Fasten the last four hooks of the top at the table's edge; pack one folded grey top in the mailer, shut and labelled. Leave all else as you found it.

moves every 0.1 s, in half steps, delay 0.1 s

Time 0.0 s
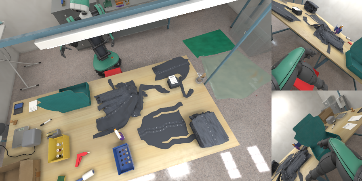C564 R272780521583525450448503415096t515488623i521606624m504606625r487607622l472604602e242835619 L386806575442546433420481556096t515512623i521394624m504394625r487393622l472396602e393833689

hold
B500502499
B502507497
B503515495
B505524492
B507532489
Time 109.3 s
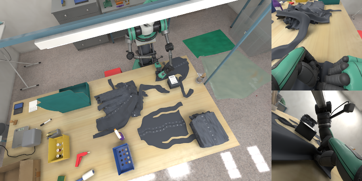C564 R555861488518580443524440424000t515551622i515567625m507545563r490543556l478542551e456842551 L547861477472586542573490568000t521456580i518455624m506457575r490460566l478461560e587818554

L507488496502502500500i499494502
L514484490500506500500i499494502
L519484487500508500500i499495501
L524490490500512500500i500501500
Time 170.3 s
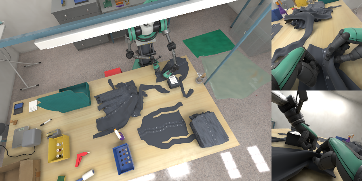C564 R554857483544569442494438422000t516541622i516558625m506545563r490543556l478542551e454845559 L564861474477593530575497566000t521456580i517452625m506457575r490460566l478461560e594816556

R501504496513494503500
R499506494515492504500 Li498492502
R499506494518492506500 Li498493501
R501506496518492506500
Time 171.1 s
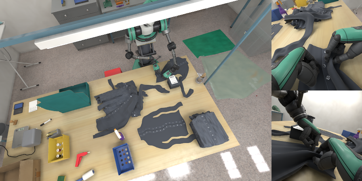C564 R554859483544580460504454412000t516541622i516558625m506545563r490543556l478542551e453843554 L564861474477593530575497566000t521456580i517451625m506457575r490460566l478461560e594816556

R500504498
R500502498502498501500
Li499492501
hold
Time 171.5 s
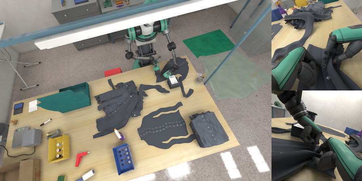C564 R554859482543583466507459409000t516541623i516558625m506545563r490543556l478542551e453842552 L564861474477593530575497566000t521456580i517451625m506457575r490460566l478461560e594816556

hold
R501504498504500501500
R501506498509498502500
R501508496509496502500 Li498492501
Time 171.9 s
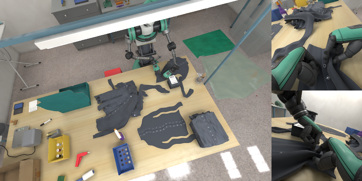C564 R554860482543584467507461408000t516541623i516558625m506545563r490543556l478542551e453842552 L564861474477593530575497566000t521456580i517451625m506457575r490460566l478461560e594816556

R501508496509496502500
hold
hold
hold
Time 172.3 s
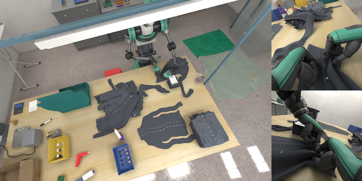C564 R554861482543586472509465407000t516541623i516558625m506545563r490543556l478542551e453841551 L564861474477593530575497566000t521456580i517450625m506457575r490460566l478461560e594816556

R500500498494502499500
R500496500487506497500
R502494500485506496500
R503494495489504497500
R502498491498502499500
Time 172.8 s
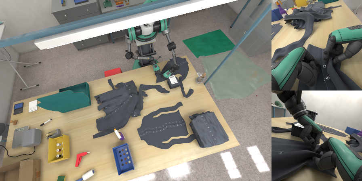C564 R554860482544583465506459409000t516541623i516558625m506545563r490543556l478542551e453843553 L564861474477593530575497566000t521456580i517450625m506457575r490460566l478461560e594816556

R502504491504498501500
Li498492501
hold
hold
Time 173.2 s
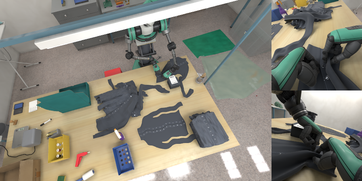C564 R555860481544583466507459409000t516541623i516558625m506545563r490543556l478542551e454842552 L564861474477593530575497566000t521456580i517450625m506457575r490460566l478461560e594816556

hold
hold
R501502496507498502500
R501504494511496503500
R501502494513496503500
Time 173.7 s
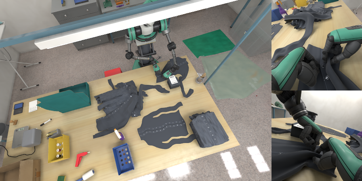C564 R555860481544584467507460409000t516541623i516558625m506545563r490543556l478542551e454842552 L564861474477593530575497566000t521456580i517450625m506457575r490460566l478461560e594816556

R501504494513496503500e499486480
R502502493514494505500
R501504494514494505500
R501504496514494505500
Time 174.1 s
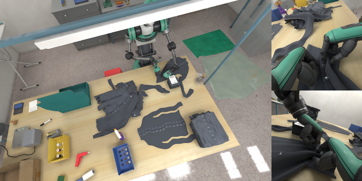C564 R555860480543587476511468406000t516541623i516558625m506545563r490543556l478542551e454840548 L564861474477593530575497566000t521456580i517450625m506457575r490460566l478461560e594816556

R501504496513494503500 Li499493501
R502504493513494503500
R501504496511494503500
R501504498
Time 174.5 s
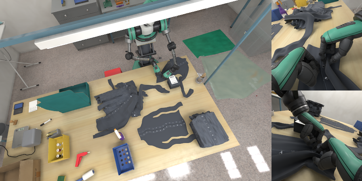C564 R555860480542589484515476404000t516541623i516558625m506545563r490543556l478542551e454838545 L564861474477593530575497566000t521456580i517450625m506457575r490460566l478461560e594816556

hold
R501504498502500501500
hold
hold
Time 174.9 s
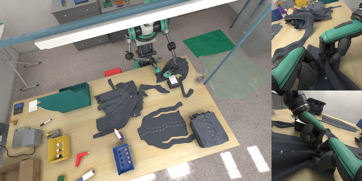C564 R555860480541591489517480404000t516541623i516558625m506545563r490543556l478542551e454837544 L564861474477593530575497566000t521456580i517450625m506457575r490460566l478461560e594816556

hold
R500504502502500500500
R499504504
R499504504504498501500
R499504504 Li499493501
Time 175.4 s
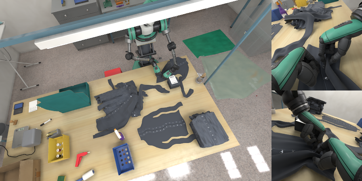C564 R555860480541591490517481403000t516541623i516558625m506545563r490543556l478542551e454837544 L564861474477593530575497566000t521456580i517450625m506457575r490460566l478461560e594816556

R499504502504498501500 Li499493501
Li499493501
R500502500 Li499493501
hold
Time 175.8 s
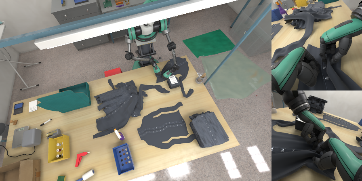C564 R554861481541591492519484403000t516541623i516558625m506545563r490543556l478542551e454837544 L563861474477593530575497566000t521456580i517450625m506457575r490460566l478461560e594816556

hold
R500504502
R501504504
R499502506
R499502506
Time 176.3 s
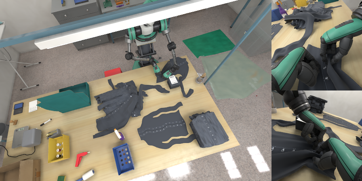C564 R554861482540591493519484403000t516541623i516558625m506545563r490543556l478542551e454837544 L563861474477593530575497566000t521456580i517450625m506457575r490460566l478461560e594816556

hold
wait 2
R500502502 Li499494501
R499502504
R499502506
